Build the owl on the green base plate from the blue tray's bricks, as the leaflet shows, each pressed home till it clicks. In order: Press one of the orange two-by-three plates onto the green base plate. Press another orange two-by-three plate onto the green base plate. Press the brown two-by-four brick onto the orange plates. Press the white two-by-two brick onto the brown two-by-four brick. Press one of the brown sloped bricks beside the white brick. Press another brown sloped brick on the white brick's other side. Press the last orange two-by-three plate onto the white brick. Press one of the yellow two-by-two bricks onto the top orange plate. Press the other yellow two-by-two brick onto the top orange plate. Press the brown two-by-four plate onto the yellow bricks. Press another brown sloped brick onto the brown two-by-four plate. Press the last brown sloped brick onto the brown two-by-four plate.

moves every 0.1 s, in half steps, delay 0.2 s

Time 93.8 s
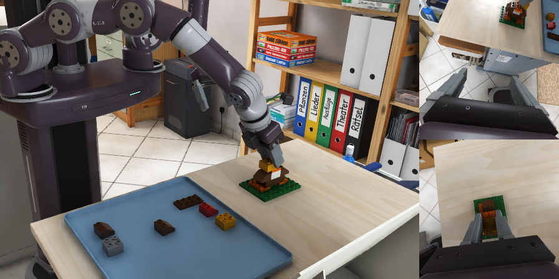C524 R543616480540588528558499419030e463530478 L510610557533578447420493440094e488496586

hold
R496518501
R496508501
R496506501
R496506501500500500500
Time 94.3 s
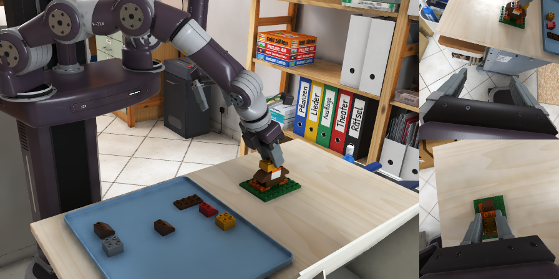C524 R543616480540588528558499419030e463530478 L511610557533578447420493440094e488496586

hold
hold
R498498500500500500500
hold
hold
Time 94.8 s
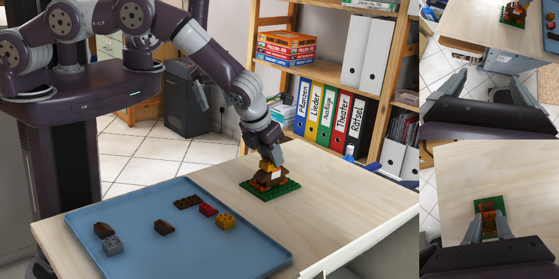C524 R543616480540587528558499419030e463530478 L511610557533578447420493440094e488496586

hold
R498498500500500500514
hold
hold
hold
R496498499
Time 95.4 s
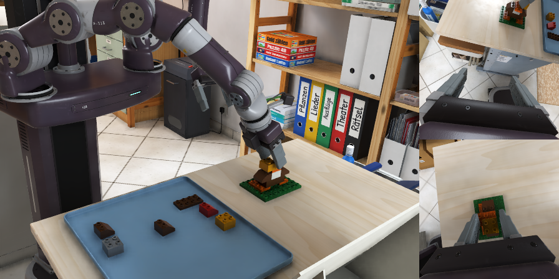C524 R543616480540587528558499419044e463530478 L511610557533578447420493440094e487496586

R487484492
R478468483
R463462462
R450468440
R446478424502500500500
R443490418502500498500
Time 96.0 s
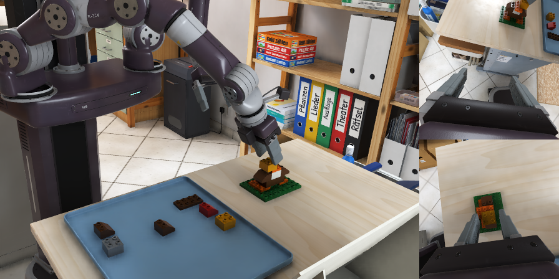C524 R537610474540587528558499419044e458521473 L511610557533578447420493440094e487496586

R443498416502500498500
R443506418
R446518420502500498500
R446532424
R453542435500502498500
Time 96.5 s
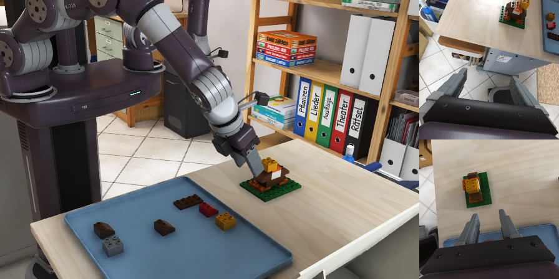C524 R523609452542586529558499419044e450519460 L511610557533578447420493440094e487496586

R463548448
R473546463500500500500
R481540476
R488524487
hold
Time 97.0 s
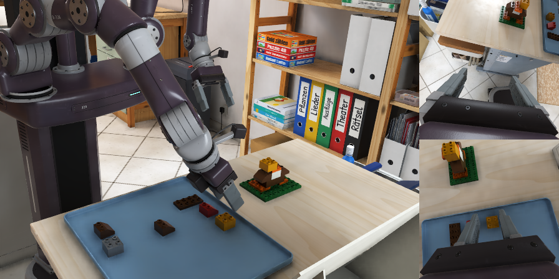C524 R513622437543585530558500418044e447528451 L511610557533578447420493440094e487496586

hold
hold
hold
R498510500500502498500
R498520500
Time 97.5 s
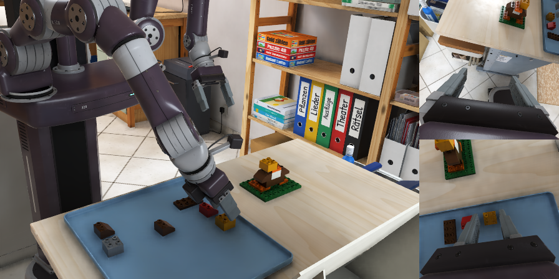C524 R512624436543585530558499418044e447528450 L511610557533578447420493440094e487496586

R498518500
R500512500
R500508502
hold
R498500500
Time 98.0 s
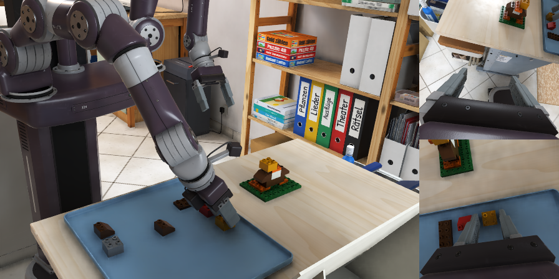C524 R512628436544585529557499418044e448532450 L511610557533578447420493440094e487496586

hold
R498498500500500500460
R498498500500500500460
R498498500500500500467
hold
hold
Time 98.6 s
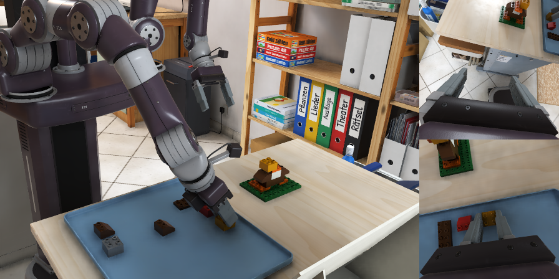C524 R512628436544585529557499418030e448532450 L511610557533578447420493440094e487496586

hold
R500468502
R503438506
R513420521
R525416539
R542428557
R553446570
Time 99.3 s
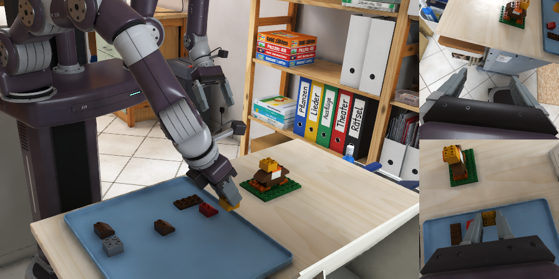C524 R516613441544585529557499418030e446521455 L510610557533578447420493440094e487496586

R558466579502498500500
R563480583
R563492585
R563498583
R563502583
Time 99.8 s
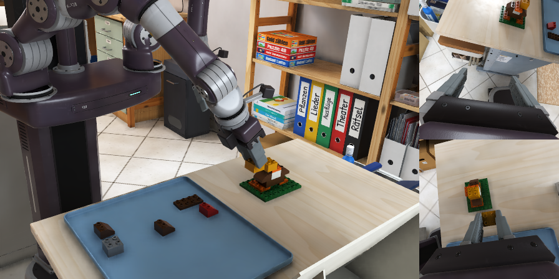C524 R532605462543585530557500418030e454519468 L511610557533578447420493440094e487496586

R559508581
R549518570500498498500
R537526554
R517530526
R499532504
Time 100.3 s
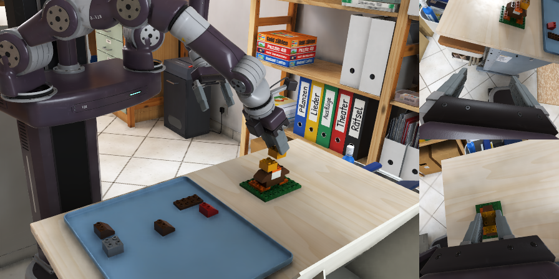C524 R548609483543585530558499419030e463528479 L511610557533578447420493440094e487496586

R492520497
hold
hold
hold
hold
R496500497
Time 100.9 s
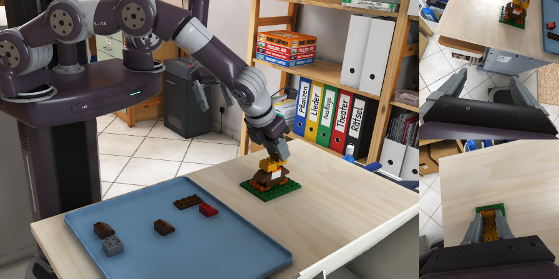C524 R547613483543585530558499419030e463530479 L511610557533578447420493440094e487496586

R494500497
R494500499
R496500499500500502500
R498502500
R498504500
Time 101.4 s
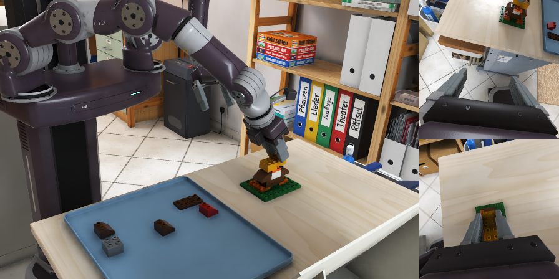C524 R546614483543585530558500419030e463530478 L511610557533578447420493440094e487496586

R498510500
R498518498
R498522498
R496528499500500500500
hold
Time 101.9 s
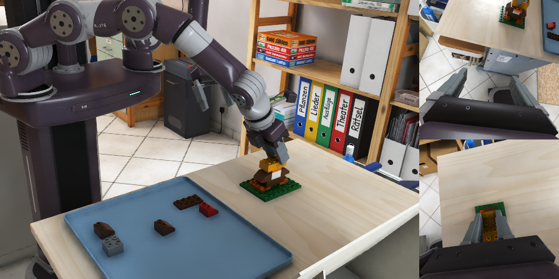C524 R547615483543585530558499419030e464532478 L510610557533578447420493440094e488496586

hold
R496518501
R496508501
hold
R496506501
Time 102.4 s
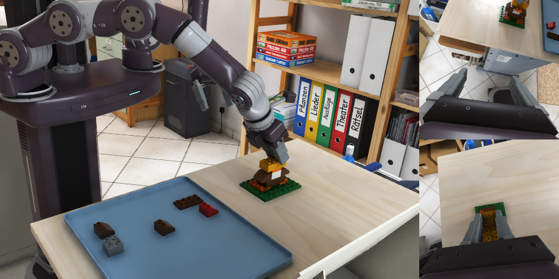C524 R547615483544585531558499419030e464532478 L510610557533578447420493440094e488496586

hold
hold
R498498500500500500500
hold
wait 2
R498498500500500500515
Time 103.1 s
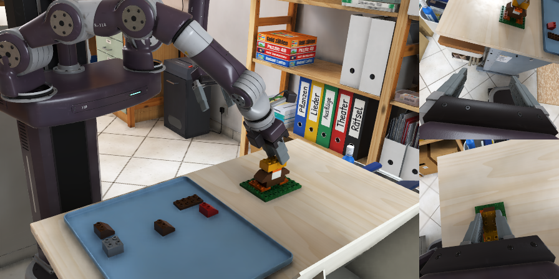C524 R547615483544585530558499419030e464531478 L511610557533578447420493440094e487496586

hold
hold
R485488494
R468474484500500502500
R444468473
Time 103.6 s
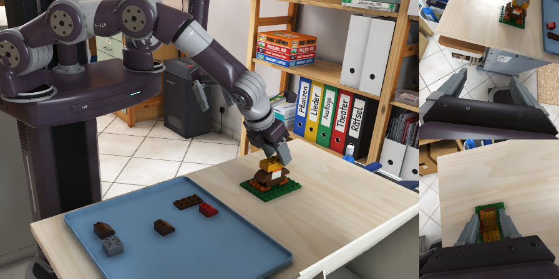C524 R545613482543585530558499419045e463530478 L511610557533578447420493440094e487496586

R423474463498502502500
R410484459
R404492458498500502500
R402498458
R404504458499500504500
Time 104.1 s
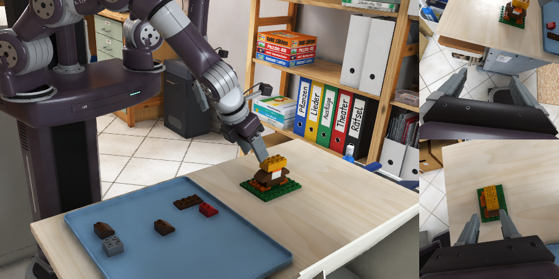C524 R523609472543585529557499418045e452514473 L511610557533578447420493440094e487496586

R404516460
R406526461499500504500
R417538464
R432548470498502502500
R449548478498502502500
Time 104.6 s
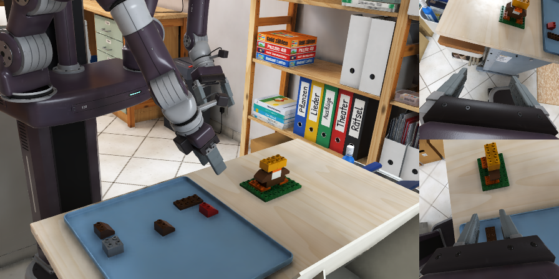C524 R501614462542586528557499418045e441510466 L511610557533578447420493440094e488496586

R464540486
R479526493
R492510497
hold
hold
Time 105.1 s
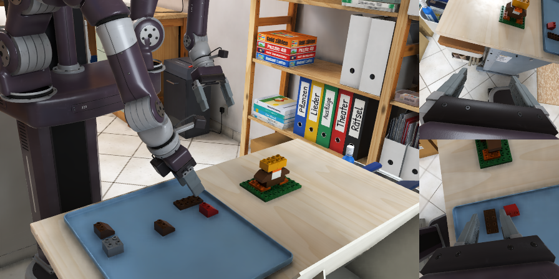C524 R493624458541587527556499417045e439515462 L511610557533578447420493440094e488496586

R498514500
R496530499
R496532499
R498522498
R498514500
R498506500
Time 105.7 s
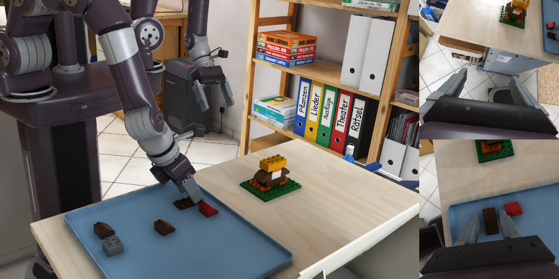C524 R493629458541587527556499417045e441520461 L511610557533578447420493440094e488496586

hold
hold
R498498500500500500460
R498498500500500500460
R498498500500500500469
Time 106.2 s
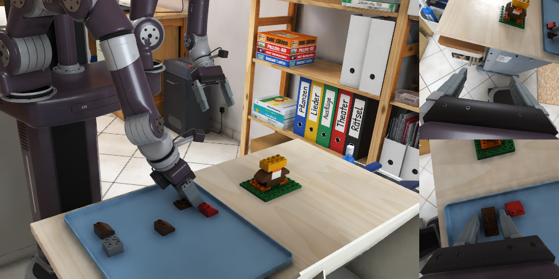C524 R493631458541587527556499417031e442520461 L511610557533578447420493440094e488496586

hold
hold
hold
R500472502
R504446503
R517428510500498500500
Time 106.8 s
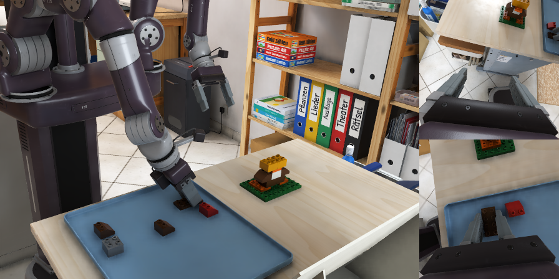C524 R493627458541587527556499417031e441519461 L511610557533578447420493440094e488496586

R532420516
R553430523
R571446531
R581464536500498500500
R586478540
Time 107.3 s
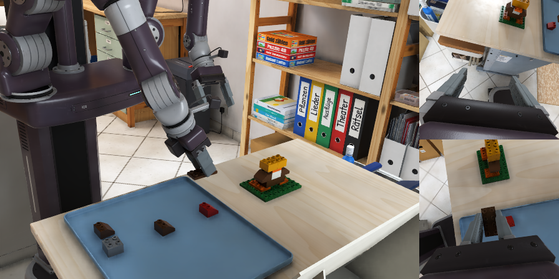C524 R505611463540587527557499418031e442508468 L510610557533578447420493440094e488496586

R586490540
R588496539502500498500
R586498540
R581500538
R573502533
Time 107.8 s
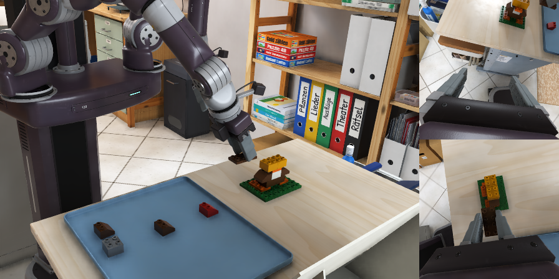C524 R531608476539588528558500418031e454516475 L511610557533578447420493440094e487496586

R560504527499498496500
R543508519
R528510513
R513504506
R502500502
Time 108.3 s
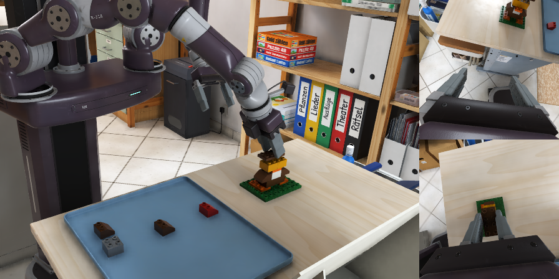C524 R544610481540588528558500419031e462527479 L511610557533578447420493440094e487496586

hold
hold
hold
R496500499
R496502499
R496504499
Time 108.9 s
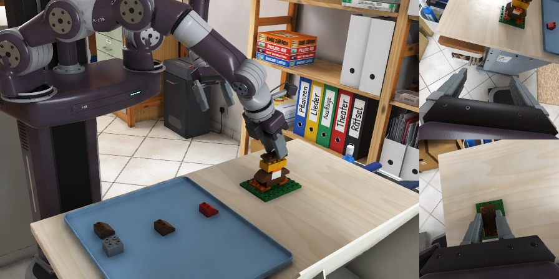C524 R545611481540587528558499419031e463527479 L511610557533578447420493440094e487496586

R498506500
R498512500
R498518500500500502500
R496526501
R496532501
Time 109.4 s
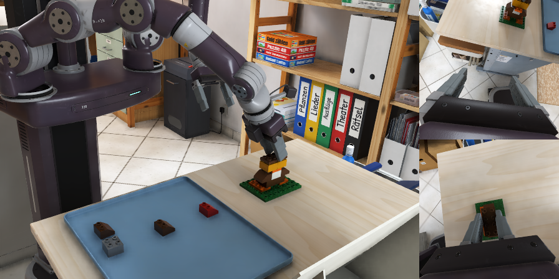C524 R545612481540587528558499419031e463529478 L510610557533578447420493440094e488496586

R496532501
R496526501
R496516501
R496508501
R496504501500500502500
hold
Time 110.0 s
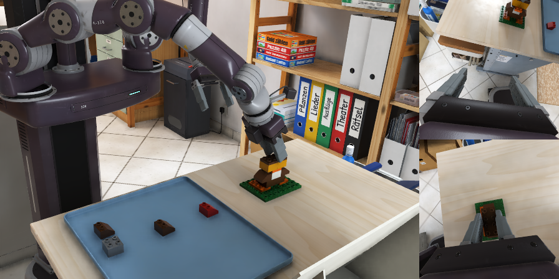C524 R545613481540587528558499419031e463529478 L510610557533578447420493440094e488496586

hold
R498498500500500500500
hold
hold
hold
R498498500500500500514
